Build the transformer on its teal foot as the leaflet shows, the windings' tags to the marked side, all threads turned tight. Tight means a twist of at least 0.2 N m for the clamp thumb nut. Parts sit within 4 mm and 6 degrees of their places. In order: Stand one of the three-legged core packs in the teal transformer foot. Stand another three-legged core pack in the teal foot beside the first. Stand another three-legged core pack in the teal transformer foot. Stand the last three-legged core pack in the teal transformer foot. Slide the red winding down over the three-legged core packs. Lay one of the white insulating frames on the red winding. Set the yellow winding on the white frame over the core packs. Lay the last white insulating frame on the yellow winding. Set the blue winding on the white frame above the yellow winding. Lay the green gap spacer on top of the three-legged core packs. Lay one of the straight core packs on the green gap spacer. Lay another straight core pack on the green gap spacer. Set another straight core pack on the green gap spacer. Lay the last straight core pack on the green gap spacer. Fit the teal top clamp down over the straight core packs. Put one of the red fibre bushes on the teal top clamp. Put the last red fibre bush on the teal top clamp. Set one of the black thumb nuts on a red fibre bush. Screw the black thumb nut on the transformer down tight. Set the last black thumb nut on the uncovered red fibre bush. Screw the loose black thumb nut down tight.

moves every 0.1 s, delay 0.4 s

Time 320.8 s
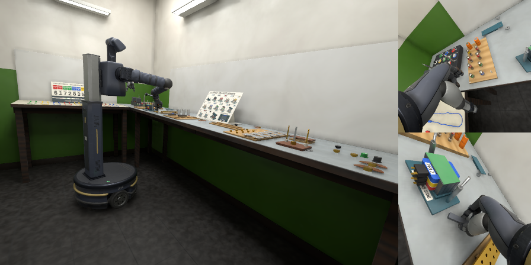C511 R388544755501600501523499597002t514533625i516556626m506544566r490540559l479540554e428475666 L297496805500600500447500415062t515505625i515401626m506456574r490460566l479461560e208465761

R503499499500522500500m500501499r500501499l500501499
R503499499499523500500e491503515
R504500499499523500500
R503499499499523500500r499502499
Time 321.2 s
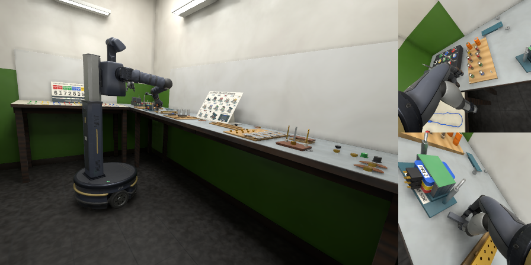C511 R389543755501600501540499592002t515533625i516556626m506544563r490541557l478541552e427476668 L297496805500600500447500415062t515505625i515401626m506456574r490460566l479461560e208465761

R503500499500523500500
R504499499500523500500e490504514
R504500499499523501500e490502514
R504499499499523501500
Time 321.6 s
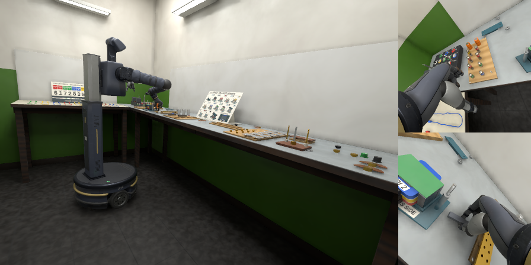C511 R390543754500600500565500576003t515533625i516556626m506545563r490542556l478541551e423478673 L297496805500600500447500415062t515505625i515401626m506456574r490460566l479461560e208464761

R504499499499523500500
R503499499500522500500
R503500499500521500500
R503501499500517500500
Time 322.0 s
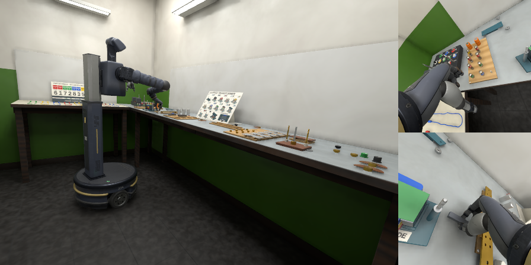C511 R392543754499600499587501549003t515533625i516556626m506545563r490543556l478542551e419480679 L297496805500600500447500415062t515505625i515401626m506456574r490460566l479461560e208464761

R502501499500512500500
R501503499500507500500
R500505500t502514496i502486495
R500504500t501505499i501495499
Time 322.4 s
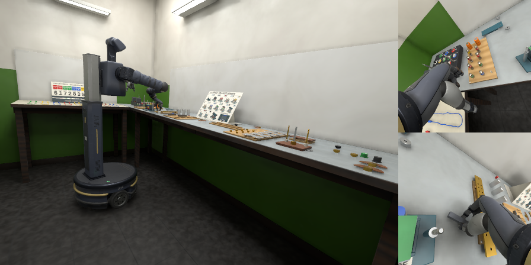C511 R394543753499600499599501517003t515533625i516556626m506545563r490543556l478542551e415483683 L297496805500600500447500415062t515505625i515401626m506456574r490460566l479461560e208464761

Rt500499500i500501500e500495502
Rt500498500i500502500
Rt500497500i499503500
Rt500496500i499504500
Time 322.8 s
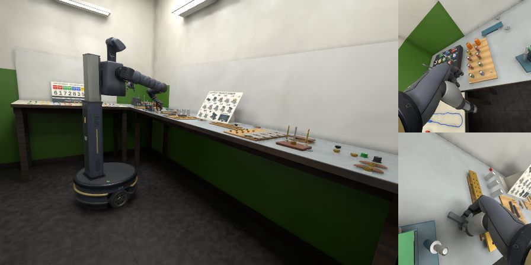C511 R394544753498600500599502510003t515533625i516557626m506545563r490543556l478542551e414485684 L297496805500600500447500415062t515505625i515401626m506456574r490460566l479461560e208464761

Rt500491499i499514499m500499505r500498504l500499504
Rt500494499i499515498m500499504l500499503
Rt500497500i500509499m500499508r500498507l501498506
Rt500501500i500501500r500500504l500500503
